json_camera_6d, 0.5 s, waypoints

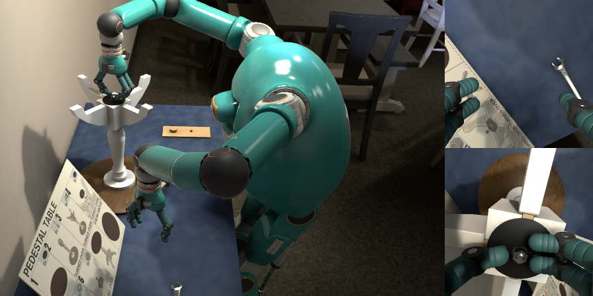R -340 -160 1447, -8 82 57, 92 28 -27, 18, tips 0 -18 130, 12 17 131, -12 17 130. L -193 217 1232, -7 82 56, 83 36 -42, 82, tips 0 50 145, 12 -49 147, -12 -49 147. Base. Camera 1059, 7 -82 -56
{"right": {"position": [-0.340, -0.160, 1.447], "rotation": [0.376, -0.503, 0.778, 0.923, 0.278, -0.267], "gripper": 0.018, "thumb": [0.000, -0.018, 0.130], "index": [0.012, 0.017, 0.131], "middle": [-0.012, 0.017, 0.130]}, "left": {"position": [-0.193, 0.217, 1.232], "rotation": [0.550, -0.436, 0.712, 0.832, 0.360, -0.422], "gripper": 0.082, "thumb": [0.000, 0.050, 0.145], "index": [0.012, -0.049, 0.147], "middle": [-0.012, -0.049, 0.147]}, "base": [0.000, 0.000, 0.000]}

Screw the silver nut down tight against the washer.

{"right": {"position": [-0.344, -0.160, 1.447], "rotation": [-0.439, -0.543, 0.716, 0.895, -0.194, 0.402], "gripper": 0.018, "thumb": [0.000, -0.018, 0.129], "index": [0.012, 0.016, 0.131], "middle": [-0.012, 0.017, 0.130]}, "left": {"position": [-0.193, 0.217, 1.232], "rotation": [0.550, -0.436, 0.712, 0.832, 0.361, -0.422], "gripper": 0.082, "thumb": [0.000, 0.050, 0.145], "index": [0.012, -0.049, 0.147], "middle": [-0.012, -0.049, 0.147]}, "base": [0.000, 0.000, 0.000]}
